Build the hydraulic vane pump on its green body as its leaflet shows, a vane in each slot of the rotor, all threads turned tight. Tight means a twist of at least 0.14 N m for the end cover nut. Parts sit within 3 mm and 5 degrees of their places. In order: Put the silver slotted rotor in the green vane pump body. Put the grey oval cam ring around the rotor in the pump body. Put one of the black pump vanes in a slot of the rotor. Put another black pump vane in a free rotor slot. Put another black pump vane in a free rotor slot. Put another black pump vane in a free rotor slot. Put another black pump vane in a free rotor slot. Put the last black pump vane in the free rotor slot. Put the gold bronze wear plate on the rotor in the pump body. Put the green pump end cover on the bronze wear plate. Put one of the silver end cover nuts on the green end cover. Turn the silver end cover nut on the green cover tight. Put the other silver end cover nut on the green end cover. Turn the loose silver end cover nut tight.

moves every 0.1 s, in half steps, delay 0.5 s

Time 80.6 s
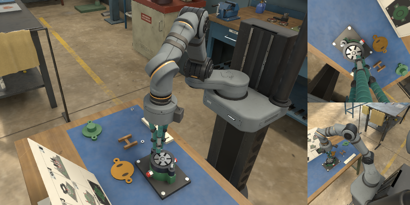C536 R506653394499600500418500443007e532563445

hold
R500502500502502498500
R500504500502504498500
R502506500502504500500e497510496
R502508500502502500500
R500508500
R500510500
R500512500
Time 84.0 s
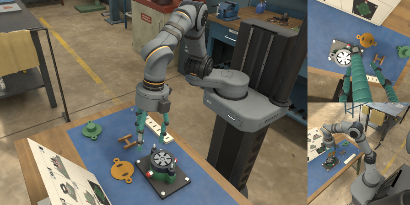C536 R493647397487598485401487502094e532560457

R482538490
R493526493498502500500
R497512496
R500504498
hold
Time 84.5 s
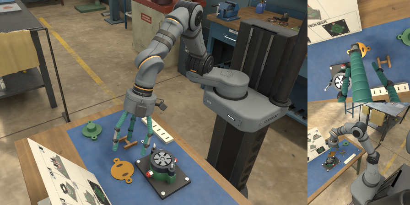C536 R480658397477593472412492547095e528564460

hold
hold
hold
hold
R495514495509500492500
R490530490519500484500
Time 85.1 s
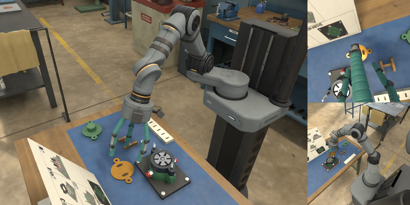C536 R478662396476593471413493548095e527565459

R484548483530498476500
R484558481535498472500
R489556484530498477500
R492546489521500485500
R495532497511500494500
R498524500
R500512500
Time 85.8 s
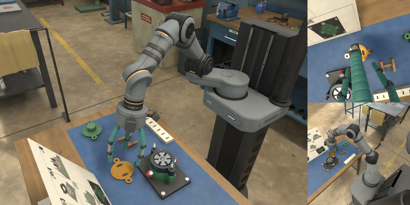C536 R476669394490599487411497546095e516575443

hold
hold
hold
R500500500500500500474
hold
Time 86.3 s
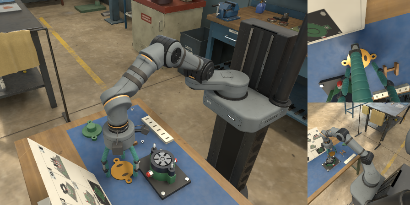C536 R475679392500600500411500546095e510583433

hold
hold
hold
hold
hold
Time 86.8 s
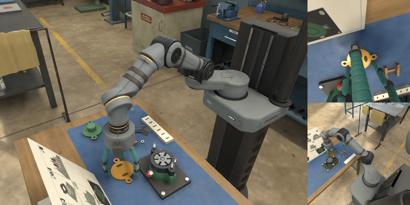C536 R474679392500600500411500546091e510583433

hold
hold
hold
hold
R500490500
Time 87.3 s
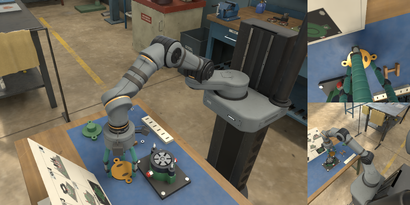C536 R474679392500600500411500546082e510583433

R502476500498500500500
R508452498495500503500
R520432498489500506500
R538412496482500512500
R555402497479500515500
